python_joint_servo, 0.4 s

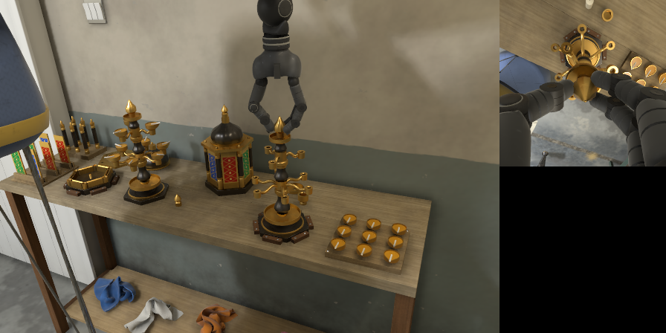R joints 107 38 -127 117 -61 0 -144, 661 -212 298, 0 0 -100, 63 -78 0, 18, tips 0 -21 176, 15 19 177, -15 20 178. Torso joints 911. Camera -69 -799 643, 65 62 -44, 67 -74 -6
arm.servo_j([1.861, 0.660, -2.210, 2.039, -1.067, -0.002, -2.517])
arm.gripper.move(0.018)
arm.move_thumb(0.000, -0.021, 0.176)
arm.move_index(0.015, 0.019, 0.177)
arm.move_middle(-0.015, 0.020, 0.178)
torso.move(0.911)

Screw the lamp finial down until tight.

arm.servo_j([1.814, 0.683, -2.140, 2.029, -1.123, -0.013, -1.767])
arm.gripper.move(0.003)
arm.move_thumb(0.000, 0.001, 0.167)
arm.move_index(0.015, 0.003, 0.171)
arm.move_middle(-0.015, 0.002, 0.171)
